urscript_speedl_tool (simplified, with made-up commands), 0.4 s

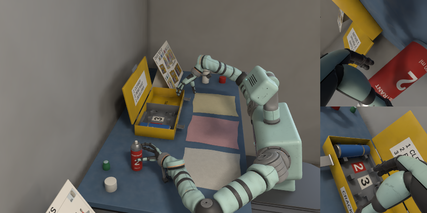R 165 755 1506, -1 100 -1, -95 -1 -30, 81, tips 13 -10 103, 18 89 104, 3 89 105. L -71 849 1075, -98 8 18, -18 0 -98, 81, tips 13 10 103, 18 -89 104, 3 -89 105. Base. Camera 946, 1 49 87, 100 -2 0

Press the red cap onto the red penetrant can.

right: speedl(in_tool([-0.017, -0.038, -0.002, 0.00, -0.02, 0.63]), a=5)
right: rq_move(0)
right: set_thumb([0.000, 0.000, 0.000])
right: set_index([0.000, 0.000, 0.000])
right: set_middle([0.000, 0.000, 0.000])
left: speedl(in_tool([0.015, 0.001, 0.036, 0.00, 0.00, 0.00]), a=5)
left: rq_move(0)
left: set_thumb([0.000, 0.000, 0.000])
left: set_index([0.000, 0.000, 0.000])
left: set_middle([0.000, 0.000, 0.000])
set_base([0.000, 0.000, 0.000])
